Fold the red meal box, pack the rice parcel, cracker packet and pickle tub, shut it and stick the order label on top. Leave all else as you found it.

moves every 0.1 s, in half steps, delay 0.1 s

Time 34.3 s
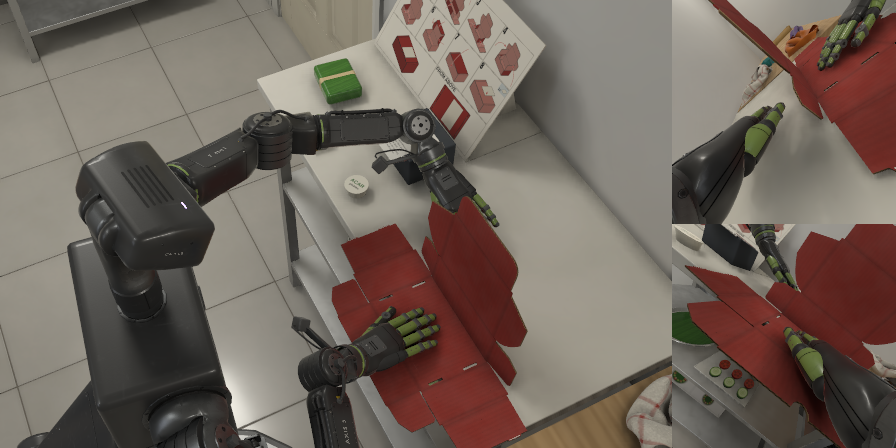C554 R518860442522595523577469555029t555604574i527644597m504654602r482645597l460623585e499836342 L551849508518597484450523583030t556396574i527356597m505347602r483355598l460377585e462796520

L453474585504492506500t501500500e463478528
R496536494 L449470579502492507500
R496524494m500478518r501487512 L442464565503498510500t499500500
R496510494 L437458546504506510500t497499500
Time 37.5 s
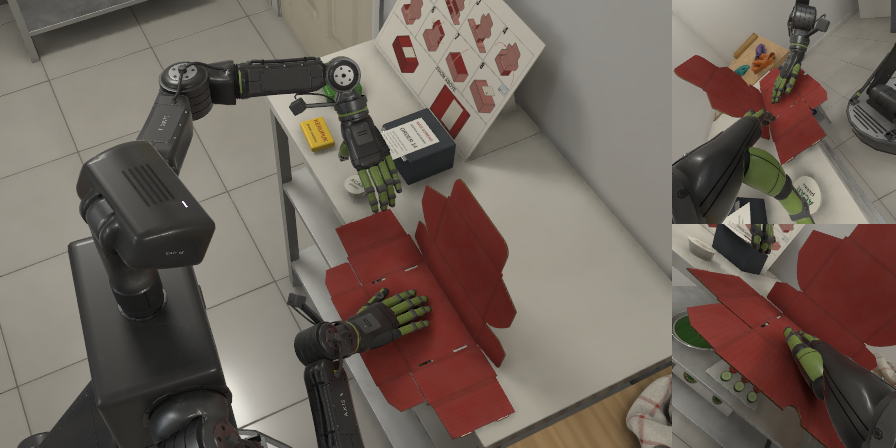C554 R514859451517596521578474556029t555604574i527644597m504653602r483645598l460623585e500837353 L506831521503600494461507592096t518534610i521370607m504369608r487367604l469376584e426783538

Lt498501497
R497508497m503488512 L503498493
R497478497e519484512 L514498471
R497454492494494509500r499497504e529478509 L524500451
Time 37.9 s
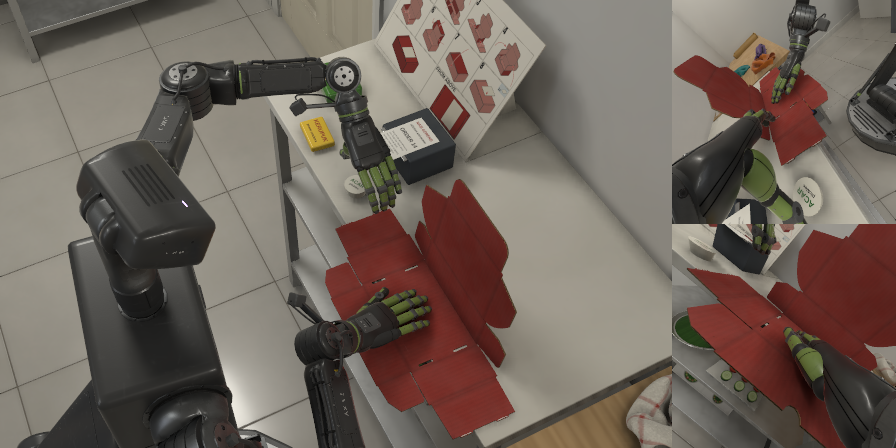C554 R514858451516597520579475557029t555604574i527644597m504652603r482644598l460623585e500836353 L507831520503600494461507592096t516536606i521370607m504370608r487369604l469375584e426783538

R492464471497482501500r500501500 L525500441
R488490448500470494500m499505495r501502497 L524498439500498500500
R483504440503466493500m498509492r501502497 L522498438e526500495
R478506442503466493500m498510491 L524500441e528500494
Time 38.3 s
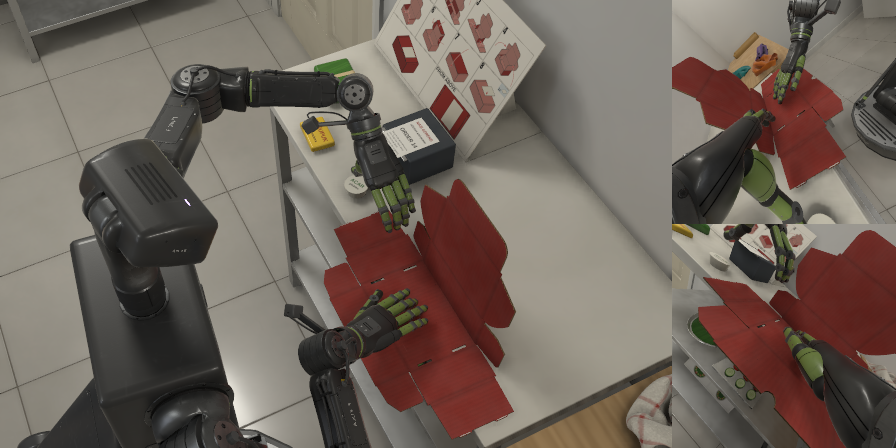C554 R512853444515597521568474568025t555604574i527644597m506645610r482643599l460623585e504832346 L513832508502600494461507592096t516536606i521370607m504370608r487369604l469375584e430784537

R476504447505466493500m498506494 L525502441502500501500e531500493
R473506448505466493500 L525506443
R471506450505466493500 L525508443503498499500
R467506453505466493500 L524510441
